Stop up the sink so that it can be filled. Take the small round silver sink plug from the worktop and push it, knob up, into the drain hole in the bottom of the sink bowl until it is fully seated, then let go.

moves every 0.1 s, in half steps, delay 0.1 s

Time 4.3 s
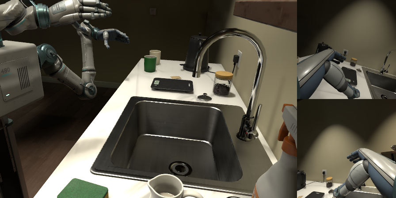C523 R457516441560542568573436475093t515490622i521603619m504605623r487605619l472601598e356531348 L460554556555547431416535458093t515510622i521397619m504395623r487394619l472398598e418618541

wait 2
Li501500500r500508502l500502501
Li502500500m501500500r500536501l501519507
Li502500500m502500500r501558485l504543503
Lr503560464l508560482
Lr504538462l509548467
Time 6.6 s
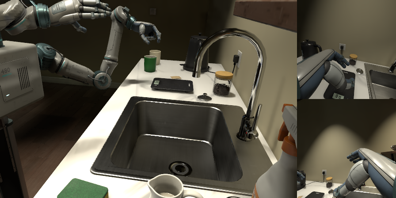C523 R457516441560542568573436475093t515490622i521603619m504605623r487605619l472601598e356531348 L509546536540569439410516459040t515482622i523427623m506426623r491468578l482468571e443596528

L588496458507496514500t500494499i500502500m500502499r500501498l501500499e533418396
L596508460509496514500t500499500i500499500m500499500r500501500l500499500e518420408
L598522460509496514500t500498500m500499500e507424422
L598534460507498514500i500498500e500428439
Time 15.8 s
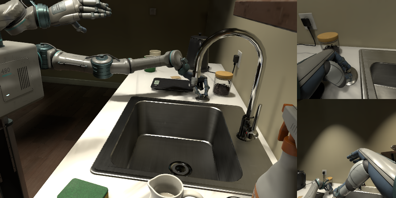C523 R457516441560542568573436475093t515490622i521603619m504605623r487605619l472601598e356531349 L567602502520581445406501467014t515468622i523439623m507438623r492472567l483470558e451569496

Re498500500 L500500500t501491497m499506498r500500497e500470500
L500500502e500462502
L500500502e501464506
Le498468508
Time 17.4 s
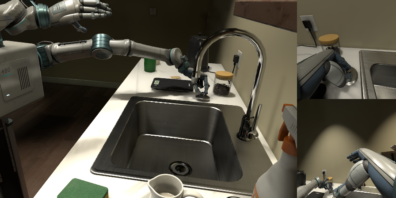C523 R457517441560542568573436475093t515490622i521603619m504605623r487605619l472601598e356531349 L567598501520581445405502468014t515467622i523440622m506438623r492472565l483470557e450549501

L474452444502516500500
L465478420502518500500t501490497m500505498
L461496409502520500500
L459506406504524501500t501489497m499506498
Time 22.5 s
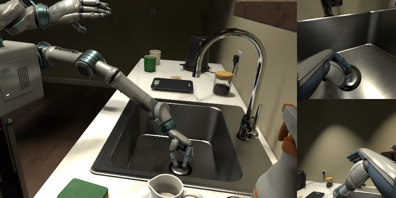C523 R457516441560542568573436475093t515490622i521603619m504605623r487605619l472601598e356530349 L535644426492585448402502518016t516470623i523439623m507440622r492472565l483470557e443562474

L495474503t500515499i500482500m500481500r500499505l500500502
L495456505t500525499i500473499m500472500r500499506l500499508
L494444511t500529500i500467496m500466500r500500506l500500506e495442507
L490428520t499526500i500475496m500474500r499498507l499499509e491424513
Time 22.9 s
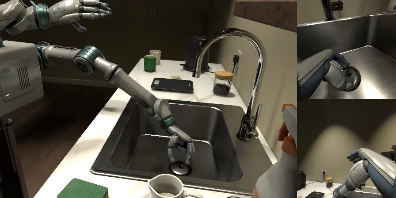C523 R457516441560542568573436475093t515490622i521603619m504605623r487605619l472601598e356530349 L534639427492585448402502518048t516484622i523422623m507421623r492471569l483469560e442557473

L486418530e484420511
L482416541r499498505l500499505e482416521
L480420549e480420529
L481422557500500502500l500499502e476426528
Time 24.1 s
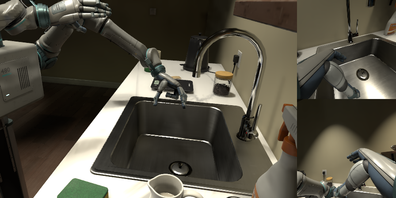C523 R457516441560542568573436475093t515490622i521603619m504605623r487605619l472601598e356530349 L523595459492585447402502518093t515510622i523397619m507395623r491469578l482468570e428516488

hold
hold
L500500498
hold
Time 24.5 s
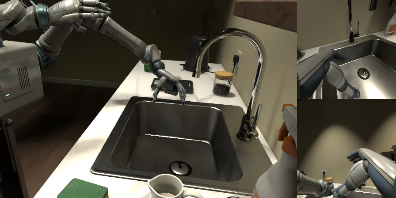C523 R457516441560542568573436475093t515490622i521603619m504605623r487605619l472601598e356530349 L523594461492585448402502519093t515510622i523397619m507395623r491469578l482468570e427515489

hold
hold
hold
hold
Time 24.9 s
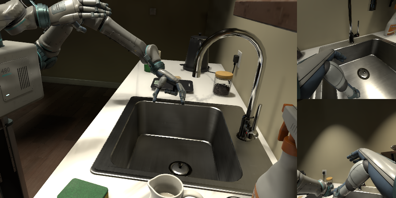C523 R457516441560542568573436475093t515490622i521603619m504605623r487605619l472601598e356530349 L523594461492585448402502519093t515510622i523397619m507395623r491469578l482468570e427515489

hold
hold
hold
hold
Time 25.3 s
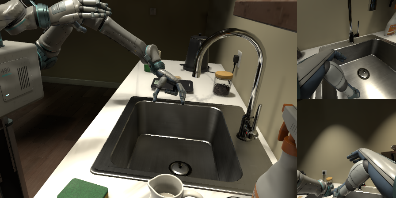C523 R457516441560542568573436475093t515490622i521603619m504605623r487605619l472601598e356530349 L523594461492585448402502519093t515510622i523397619m507395623r491469578l482468570e427515489

done
